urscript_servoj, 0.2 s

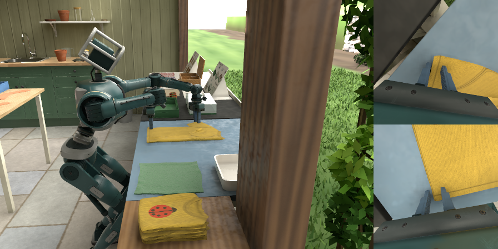R joints 97 -17 -98 88 -82 83 -77, 287 162 813, 0 -5 -100, 1 -100 5, 26. L joints 95 35 -102 68 98 -81 64, 583 241 815, 3 -4 -100, 53 -85 5, 26. Torso joints 263. Base. Camera 372 -1655 1454, 7 94 -33, 100 -8 -1
servoj([1.6949, -0.2980, -1.7165, 1.5352, -1.4308, 1.4454, -1.3364]) # right
rq_move(195) # right
servoj([1.6517, 0.6145, -1.7728, 1.1884, 1.7113, -1.4053, 1.1150]) # left
rq_move(196) # left
set_torso([0.263])
set_base([0.000, 0.000, 0.0000])

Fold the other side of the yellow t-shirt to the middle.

servoj([1.6905, -0.2970, -1.7219, 1.5354, -1.4341, 1.4407, -1.3374]) # right
rq_move(204) # right
servoj([1.6518, 0.6110, -1.7738, 1.1839, 1.7129, -1.4055, 1.1137]) # left
rq_move(205) # left
